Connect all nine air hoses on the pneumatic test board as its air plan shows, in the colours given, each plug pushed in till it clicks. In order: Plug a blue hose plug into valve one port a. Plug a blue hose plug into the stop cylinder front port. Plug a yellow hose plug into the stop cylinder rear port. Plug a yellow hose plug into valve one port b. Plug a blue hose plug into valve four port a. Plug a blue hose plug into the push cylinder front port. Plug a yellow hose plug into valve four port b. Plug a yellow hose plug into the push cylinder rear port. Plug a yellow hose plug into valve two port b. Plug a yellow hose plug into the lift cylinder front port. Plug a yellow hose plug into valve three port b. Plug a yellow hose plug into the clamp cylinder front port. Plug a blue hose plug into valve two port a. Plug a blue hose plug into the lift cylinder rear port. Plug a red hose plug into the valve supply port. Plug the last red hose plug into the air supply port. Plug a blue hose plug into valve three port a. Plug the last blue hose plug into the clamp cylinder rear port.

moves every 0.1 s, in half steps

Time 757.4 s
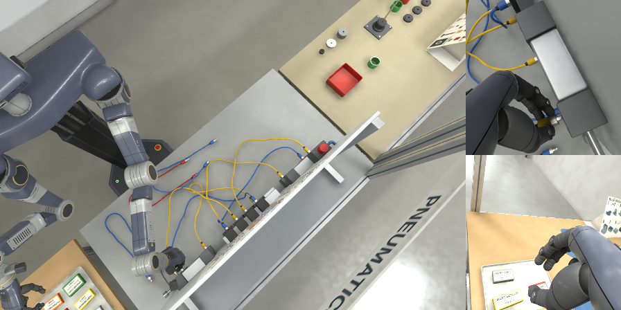C576 R328769185528594481507479403028t515525624i524568625m506568625r490540566l479539560e320788264 L442786205482583448436450442009t513466624i523443626m505441625r490457556l478459551e417745291

L514490486t507474490i498514494
hold
L508492492
hold
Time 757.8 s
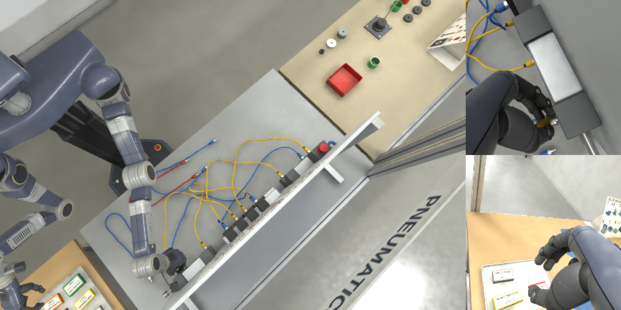C576 R327768185528594481507479403028t515525624i524568625m506568625r490540566l479539560e320788264 L443786204482584448436450442008t512466624i525444625m505442625r490457556l478459551e417741290

hold
Lt509474490
Lt509476491i497511496m500512494
L502496498t504489497i498505498m500506498
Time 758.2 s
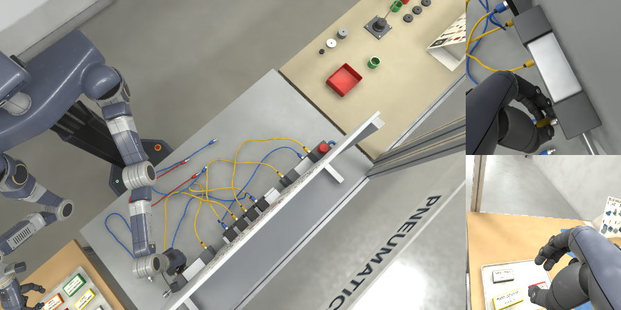C576 R328768185528594481507479403028t515525624i524568625m506568625r490540566l479539560e320788264 L443786204482584448436450442008t512466624i525444625m505441625r490457556l478459551e417741289

L498500502t500501500i500499500m500499500
L494502508496498496500t500502500i500499500m500498500
L484504516492494492500t500503500i500498500m500497500
L478506520490492492500t500503500i500497500m500496500
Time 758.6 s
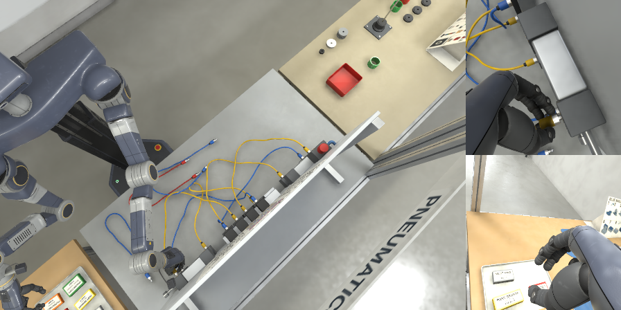C576 R328769184528594481507479402028t515525624i524568625m506568625r490540566l479539560e320788264 L442786204486582445435450442013t512469625i525441626m505439625r490457556l478459551e417748292

L476506524490492492500t501506500i500491500m500493500r500501502l500501502
L482502518492494494500i500491499m501495500r500502506l500502505
Lt502503500i499493499r500502504l500501504
Lt502500500i499499500r500503504
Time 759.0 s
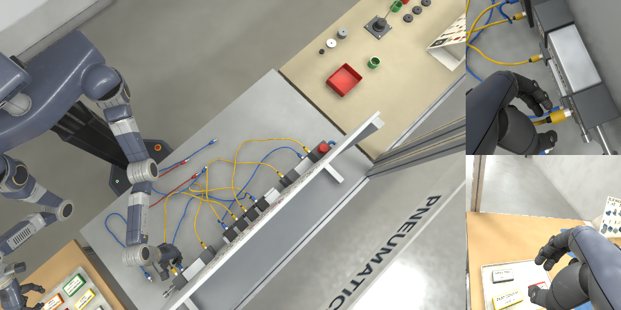C576 R327768185528594481507479403028t515525624i524568625m506568625r490540566l479539560e320788264 L439787207492580440436450442026t513474625i525432625m506433625r490459560l478460555e415755296

Lr500502504l501500502
Lt501496500i499500500m500502500r500501505l501501504
Lt501494500i500505500m500505500
L500498504i500505500
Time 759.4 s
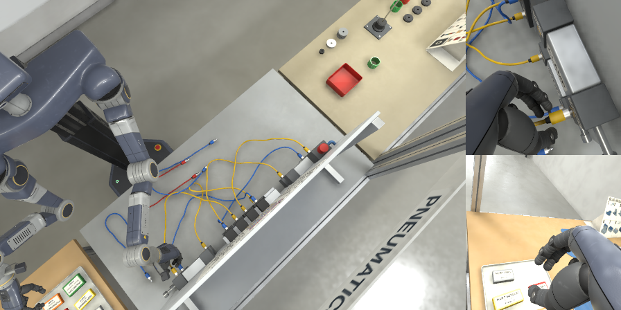C576 R328769184528594481507479403028t515525624i524568625m506568625r490540566l479539560e320788264 L439787207492580440436450442019t515470625i524435625m506436625r490460565l479461559e415755296

Lt500495500m500505500
Lt500495500i500505500m500505500
Li500505500m500505500
Lt500499500i500505500m500505500
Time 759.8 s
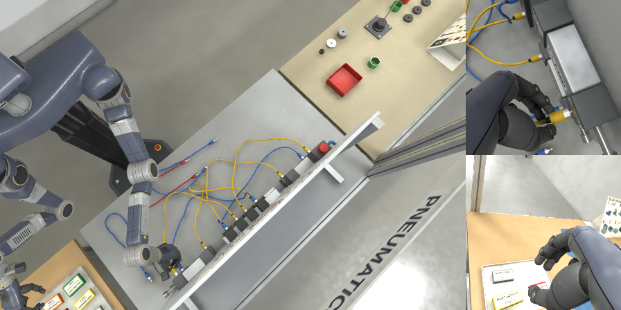C576 R328769184528594481507479403028t515525624i524568625m506568625r490540566l479539560e320788264 L439787207492580440436450442010t515466625i524440626m506442625r490460566l479461559e415755296

Lt500501500i500501500m500505500
Lm500505500
Lm500505500
L500498502t501490497i499506498m500503498
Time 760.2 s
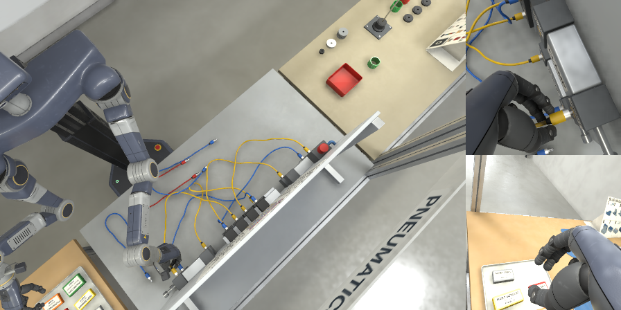C576 R328769185528594481507479403028t515525624i524568625m506568625r490540566l479539560e320788264 L439787207492580440436450442009t515467625i524440626m506447626r490460566l479461559e415755296

Lt502482494i498510497m500506496r500500497l500500498
Lt502482494l501500497
Lr500500497
Lr500500497l501499497
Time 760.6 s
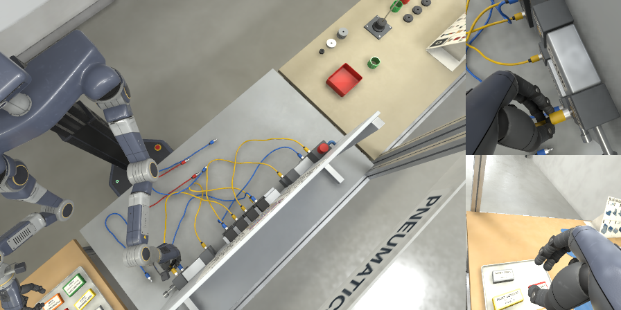C576 R328769185528594481507479403028t515525624i524568625m506568625r490540566l479539560e320788264 L439787207492580440436450442004t514464624i524442626m507447625r490460563l479461556e415755296

L502496502r500500497
L504492500l500500498
L508492496t502483494i498510497m499506497r500500497l500500498
L514494490t503480492i498512496m499507496l500500498
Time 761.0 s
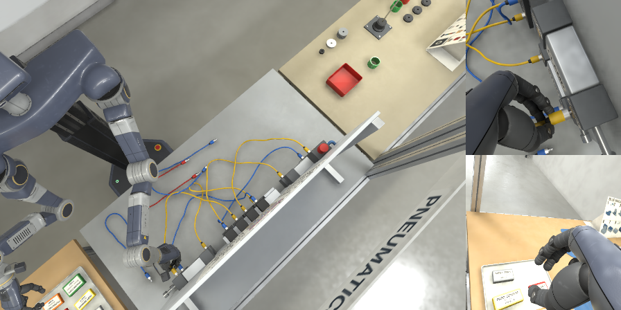C576 R327768185528594481507479403028t515525624i524568625m506568625r490540566l479539560e320788264 L439786207491580441436450442004t513463624i523442626m506448624r490460559l479460554e415754295

L518496484t504477491i498513495m499509495r500499498l500499498
L522496480t505474489i498515494m499510494r500499498
L520496482t506471487i497516493m499511494l500499499
Lt507469486i497517493m499512493r499499499l500499499
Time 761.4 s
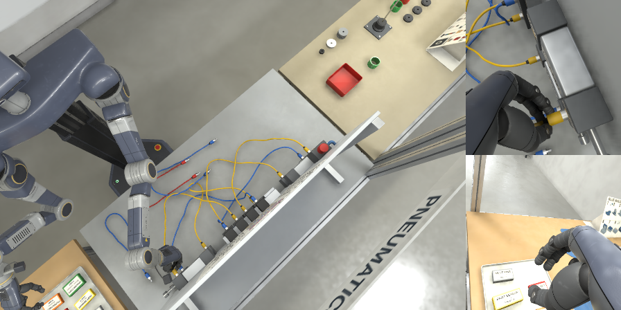C576 R327768185528594481507479403028t515525624i524568625m506568625r490540566l479539560e320788264 L440787206491581441436450441002t511463623i523443625m507448624r490460557l478459552e415751294

hold
Lr500498499l500499499
Lm496513493
hold
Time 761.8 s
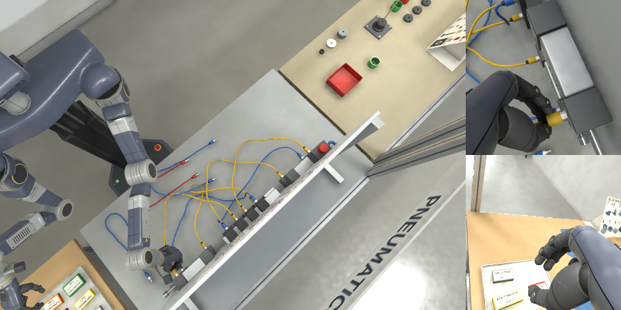C576 R327768185528594481507479403028t515525624i524568625m506568625r490540566l479539560e320788264 L441787205491581441436450441002t510463623i523443625m509447624r490458556l478458551e415751293

hold
L510492492
L502492500
L498492506
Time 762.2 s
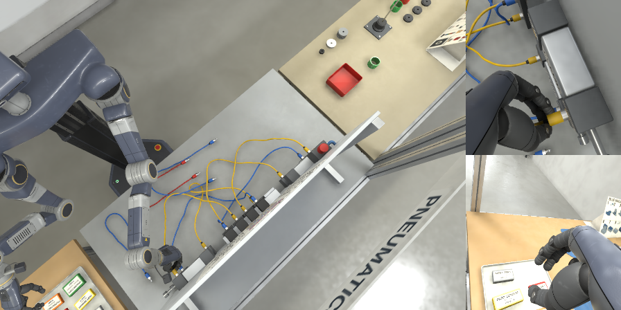C576 R328769184528594481507479403028t515525624i524568625m506568625r490540566l479539560e320788264 L440787206492580441436450441002t511462623i524443625m509447625r490458556l478458551e415752294

L496492508
L496492510
hold
Lt507469485i496518492m496514492r499499500
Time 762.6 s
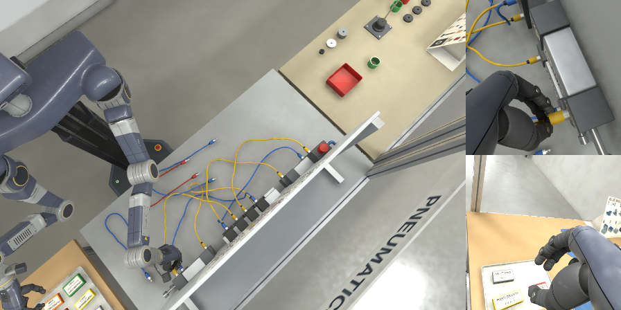C576 R328769184528594481507479402028t515525624i524568625m506568625r490540566l479539560e320788264 L440787206492580440436450442002t512462624i524442626m509447625r490458556l478458551e415754295

hold
Lt507469486i496518493
Lt506474489i497515494m497512494r500500501l500500501
L498496506t504490496i498505497m498502497r500501502l501501504
Lt502508500i499494499m498489500r500501505l501502507
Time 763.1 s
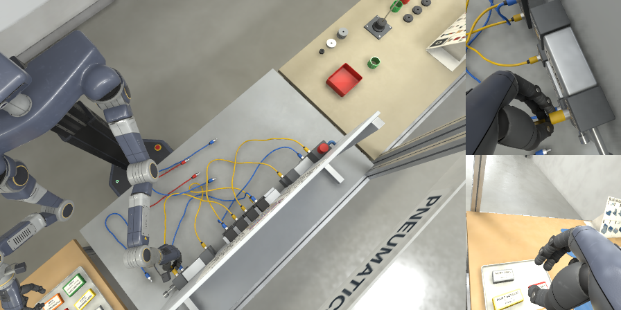C576 R328769184528594481507479403028t515525624i524568625m506568625r490540566l479539560e320788264 L440787206492580440436450442003t513462624i525441626m508446624r490458558l478459553e415754295

Lt502513501i499490500m497488500r500502508l500502504
L500496506t502514501i500491500m499485501
Lt501509501i499494500m499492501r500501504l500500502
Lt500503500i499499500m500497501r500500502
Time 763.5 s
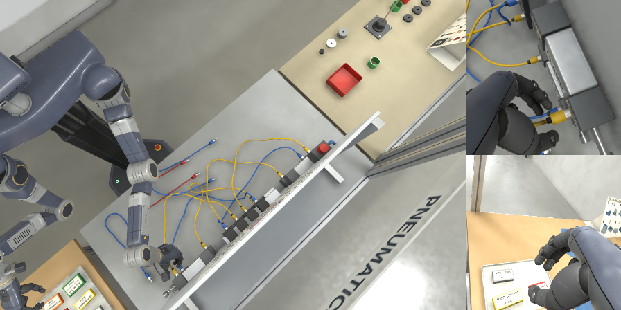C576 R328769185528594481507479403028t515525624i524568625m506568625r490540566l479539560e320788264 L440786207492580440436450442029t515475624i524431625m506432625r490459565l478460557e415754295

hold
L498486514t500499500i500501500r500500501l501500501
L498466534
L506456558502504496500
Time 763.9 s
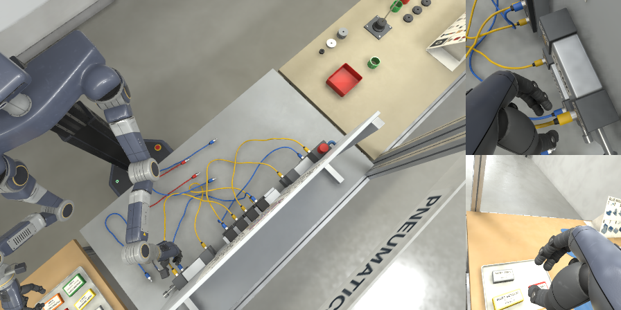C576 R328769184528594481507479402028t515525624i524568625m506568625r490540566l479539560e320788264 L440782211492580440435450442027t515475624i523432625m506432626r490459566l479460559e416756297

L518458580506512494500l500501501e528534536
L529468594510518492500e536536544
L537478598512522490500
L541486598514524488500
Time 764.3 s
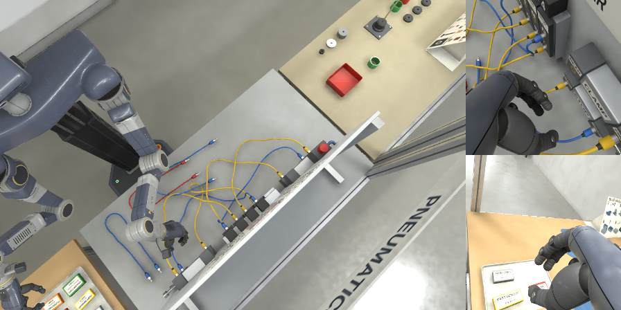C576 R328769185528594481507479403028t515525624i524568625m506568625r490540566l479539560e320788264 L446776231490584447425459449027t515474624i523432625m506432626r490459566l478461559e422764306

L541490596514524486500
L541492594512524486500e496540544
L541492592512522486500e466542532
L539494592512522486500e464538532
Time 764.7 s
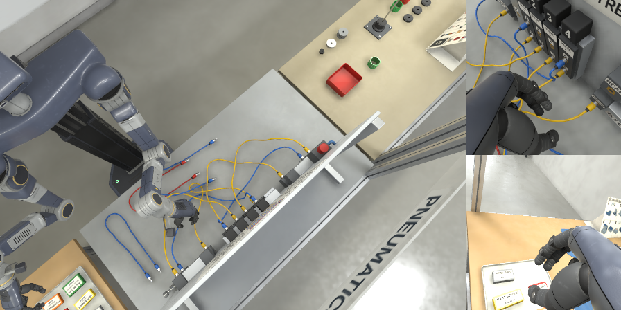C576 R328769185528594481507479403028t515525624i524568625m506568625r490540566l479539560e320788264 L455774251490589456413471460027t515474624i523432625m506432626r490459566l478461560e422773316

L541494594512522484500e486534542
L545494596510520484500
L545492596508520484500
L545492596508520486500
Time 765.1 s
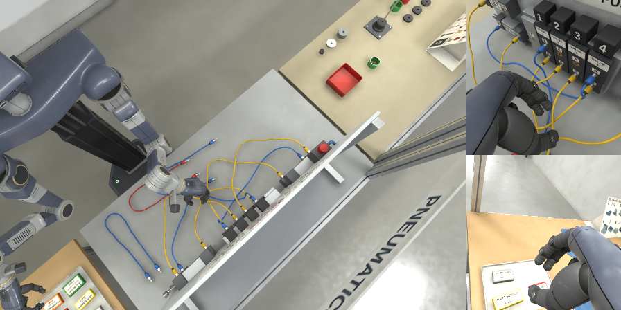C576 R328769185528594481507479403028t515525624i524568625m506568625r490540566l479539560e320788264 L465773272495593464405484473027t515474624i523432625m506432626r490459566l478461560e420780327

L545492596508520486500
L545492594508520484500
L543494596506518484500
L543494596506518486500
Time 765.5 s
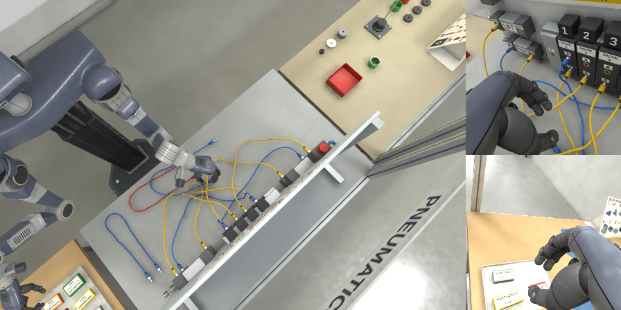C576 R328769185528594481507479403028t515525624i524568625m506568625r490540566l479539560e320788264 L475771293500595469401496487027t515474624i523432625m506432626r490459566l478461560e420785339

L545492596506518486500
L545492594504520484500
L545492596502520484500
L543492596502518484500e492506538
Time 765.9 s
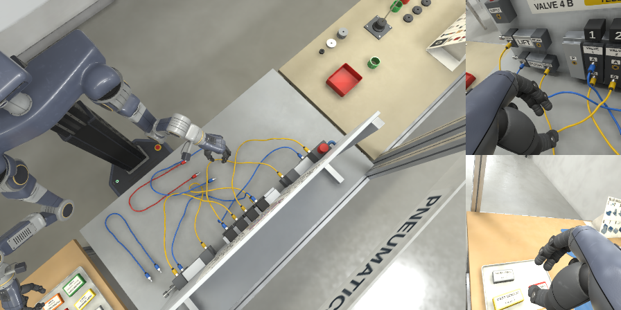C576 R328769185528594481507479403028t515525624i524568625m506568625r490540566l479539560e320788264 L485770313507595471400507502027t515474624i523432625m506432626r490459566l478461560e417787347

L543492596504518484500e498504536
L543494596502518484500
L545494596502518484500
L534494578502514486500
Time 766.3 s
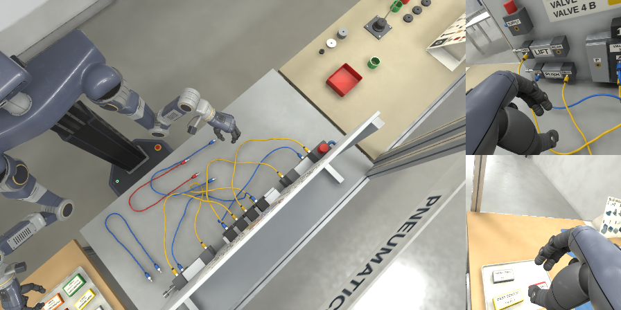C576 R328769185528594481507479403028t515525624i524568625m506568625r490540566l479539560e320788264 L495768334514595471403519516027t515474624i523432625m506432626r490459566l478461560e418788354

L516496540
L502498510500502498500
hold
hold
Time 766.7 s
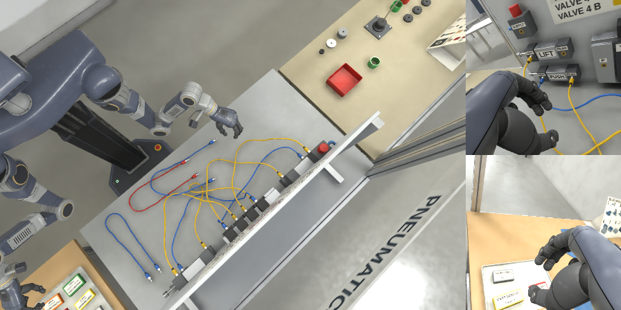C576 R328769185528594481507479403028t515525624i524568625m506568625r490540566l479539560e320788264 L497768336515594471404521518027t515474624i523432625m506432626r490459566l478461560e419787355

L498500502
hold
B498503500
B494509500
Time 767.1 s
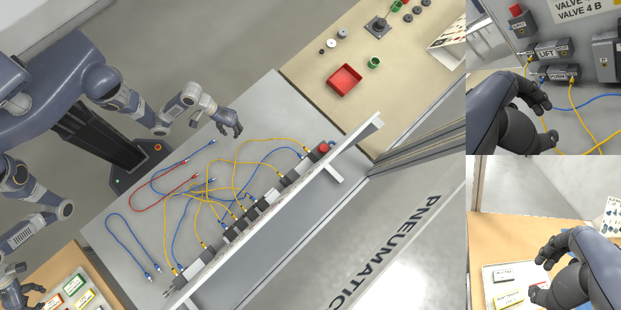C576 R328769185528594481507479403028t515525624i524568625m506568625r490540566l479539560e320788265 L497768337515594471404521517027t515474624i523432625m506432626r490459566l478461560e419787355

B489517500
B484524500
B479531500
B475536500
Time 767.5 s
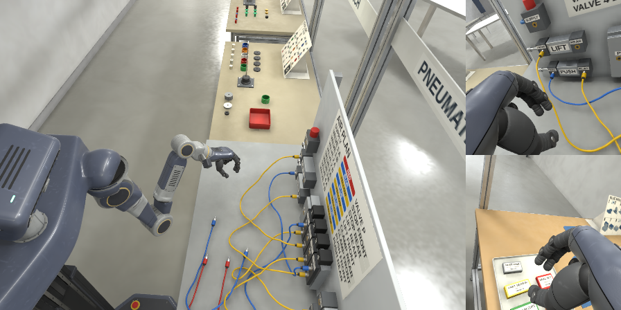C547 R494722203533594506574479436028t515525624i524568625m506568625r490540566l479539560e432741254 L506722429531594490420521444027t515474624i523432625m506432626r490459566l478461560e438741387

L497500503 B472542500
B469546501
B466550501
B464553500
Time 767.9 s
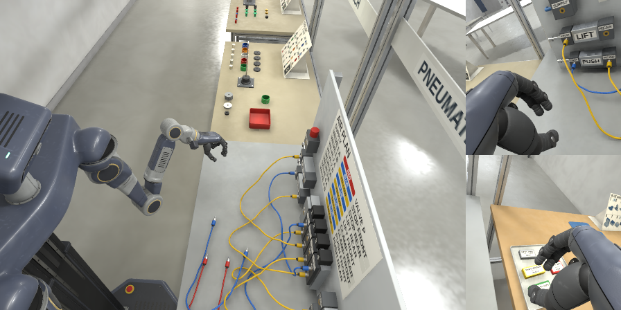C547 R480723226533594506574479436028t515525624i524568625m506568625r490540566l479539560e420741274 L492722453531594490420521444027t515474624i523432625m506432626r490459566l478461560e426741408

B462556500
B461557500
B461558500
B462557500
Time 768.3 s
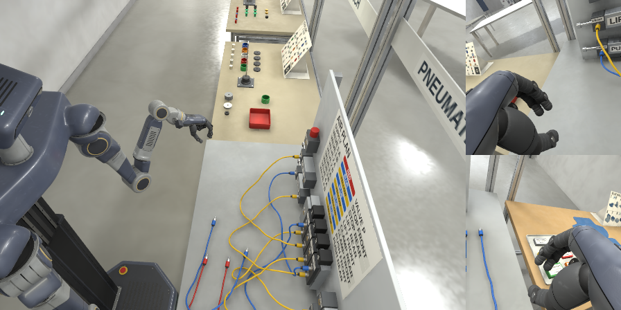C547 R464722253533594506574479436028t515525624i524568625m506568625r490540566l479539560e404741300 L476722479531594490420521444027t515474624i523432625m506432626r490459566l478461560e410741434

B463556501
B464553501
B466550500
B469546500
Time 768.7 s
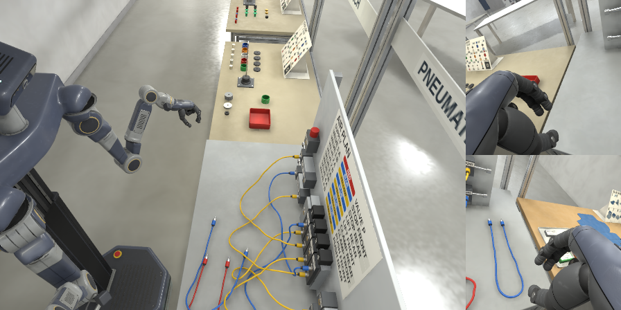C547 R450722277533594506574479436028t515525624i524568625m506568625r490540566l479539560e389741324 L461722503531594490420521444027t515474624i523432625m506432626r490459566l478461560e395741458

B472542500
B476536500
B480530500
B484523500
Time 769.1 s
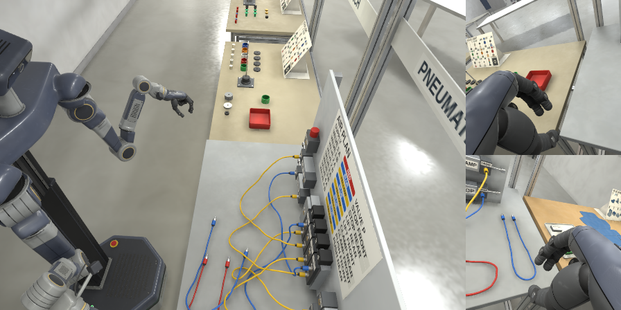C547 R441722291533594506574478436028t515525624i524568625m506568625r490540566l479539560e379741341 L453722518531594490420521444027t515474624i523432625m506432626r490459566l478461560e385741475

B489516500
B494509500
hold
hold
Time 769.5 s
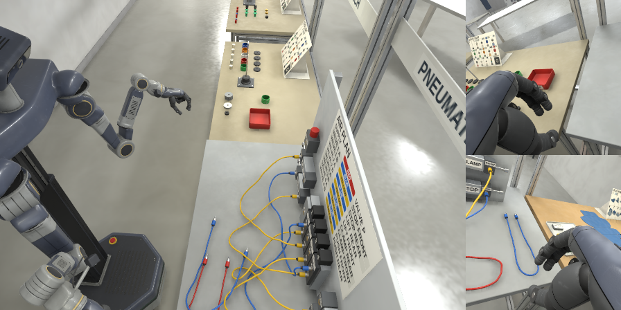C547 R438722296533594506574479436028t515525624i524568625m506568625r490540566l479539560e376741346 L450722522531594490420521444027t515474624i523432625m506432626r490459566l478461560e382741480

hold
hold
hold
hold
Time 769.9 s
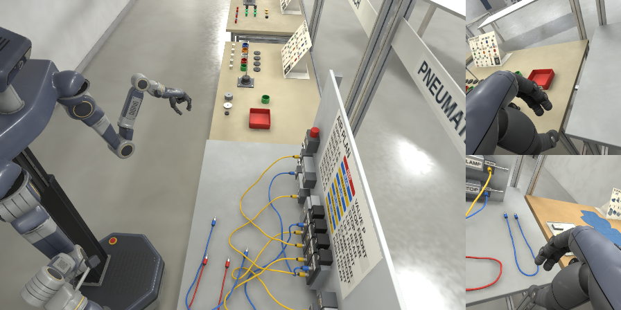C547 R438722295533594506574479436028t515525624i524568625m506568625r490540566l479539560e376741346 L450722522531594490420521444027t515474624i523432625m506432626r490459566l478461560e382741480

hold
hold
R517516537500494503500
R534530573500488506500
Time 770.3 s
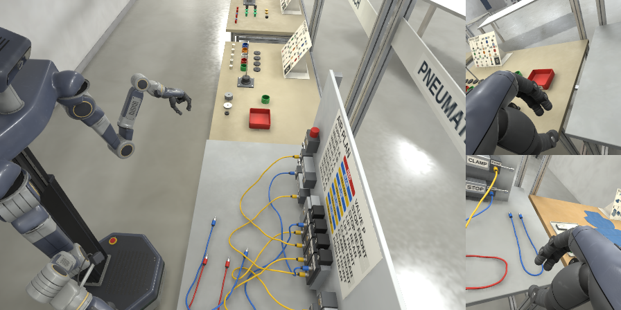C547 R441725301531595507576480438028t515525624i524568625m506568625r490540566l479539560e375742347 L450722522531594490420521444027t515474624i523432625m506432626r490459566l478461560e382741480

R539534589500486506500
R537532590500488506500
R539534589500488506500
R540536587500488506500
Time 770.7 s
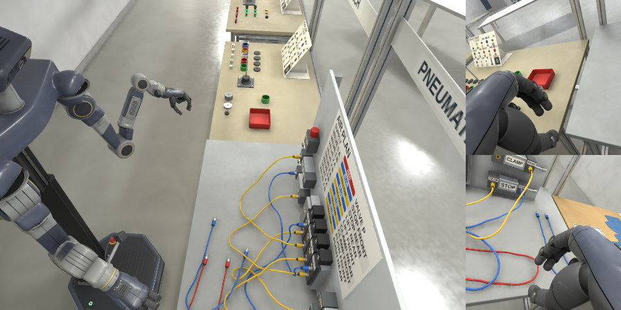C547 R450732320526596510582483446028t515525624i524568625m506568625r490540566l479539560e370744355 L450722522531594490420521444027t515474624i523432625m506432626r490459566l478461560e382741480

R540536587500490506500
R540536587500490506500
R539534586500488503500
R539534586500488503500
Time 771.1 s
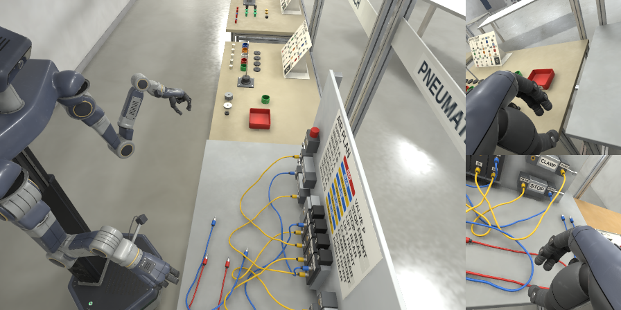C547 R459740340521597512587487453028t515525624i524568625m506568625r490540566l479539560e367744357 L450722522531594490420521444027t515474624i523432625m506432626r490459566l478461560e382741480

R540534587499490504500
R540534587499490504500
R539534586500490506500
R539534586500490506500
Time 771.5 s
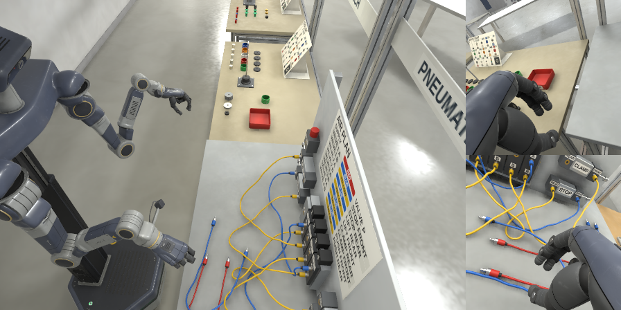C547 R468748359516598512591490460028t515525624i524568625m506568625r490540566l479539560e370744357 L450722522531594490420521444027t515474624i523432625m506432626r490459566l478461560e382741480

R540534587500490503500
R540534587500488503500
R537534587499488504500
R539534586499488504500
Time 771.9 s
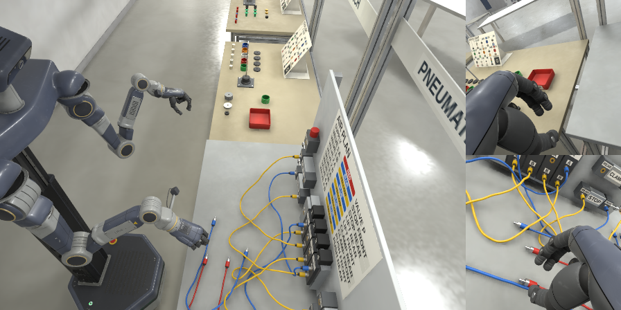C547 R477756379511599512594493468028t515525624i524568625m506568625r490540566l479539560e378742358 L450722522531594490420521444027t515474624i523432625m506432626r490459566l478461560e382741480

R539534586499488504500
R539534586499488504500
R536532580499488504500
R530526569499488504500
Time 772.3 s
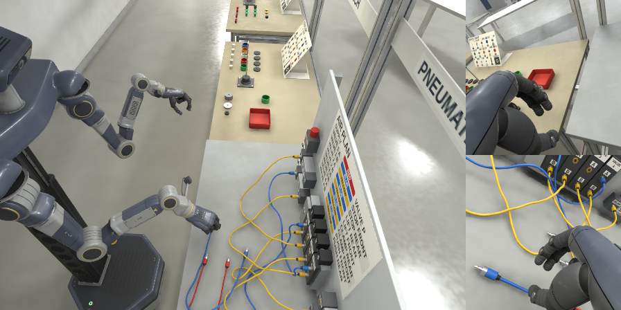C547 R485763395507599511597496476028t515525624i524568625m506568625r490540566l479539560e389739362 L450722522531594490420521444027t515474624i523432625m506432626r490459566l478461560e382741480

R517514539500492503500
hold
hold
hold
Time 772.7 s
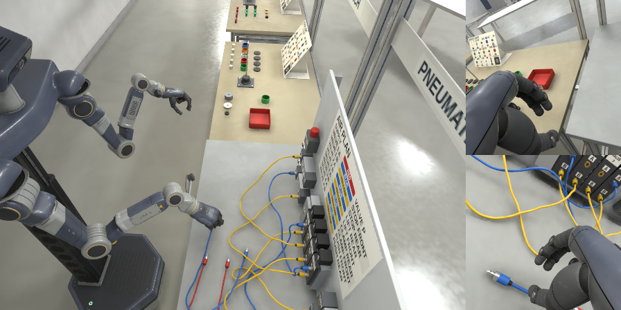C547 R487765400505599511598498479028t515525624i524568625m506568625r490540566l479539560e392737363 L450722522531594490420521444027t515474624i523432625m506432626r490459566l478461560e382741480

hold
hold
hold
R500498497
hold
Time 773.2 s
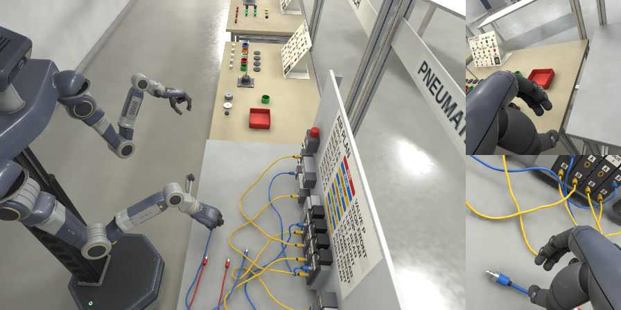C547 R487765400505599511598498479028t515525624i524568625m506568625r490540566l479539560e392737363 L450722522531594490420521444027t515474624i523432625m506432626r490459566l478461560e382741480

hold
hold
R500522517500498500500
R503546534500494500500
R504556538500492500500
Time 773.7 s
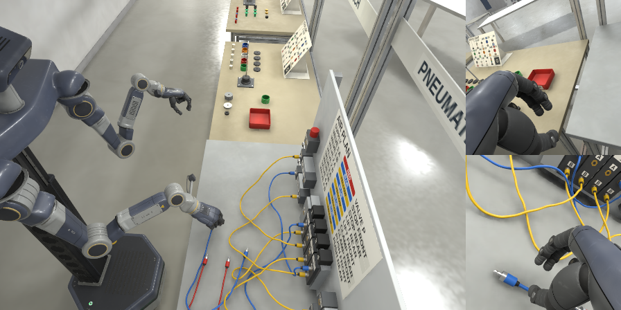C547 R488770404504599511598498481028t515525624i524568625m506568625r490540566l479539560e393737364 L450722522531594490420521444027t515474624i523432625m506432626r490459566l478461560e382741480

R504554533501494499500
R500548523
R497538509
R497530500
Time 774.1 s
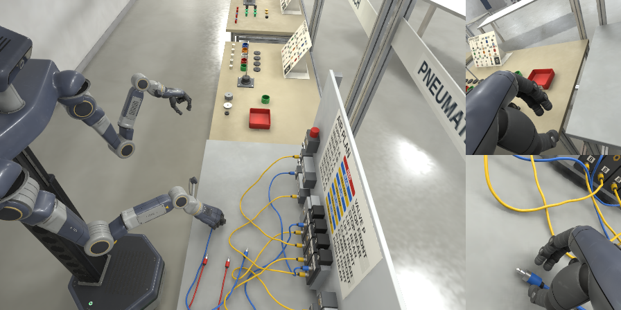C547 R489781409504599512599498484028t515525624i524568625m506568625r490540566l479539560e393737365 L450722522531594490420521444027t515474624i523432625m506432626r490459566l478461560e382741480

R497522497
R499510499
hold
hold
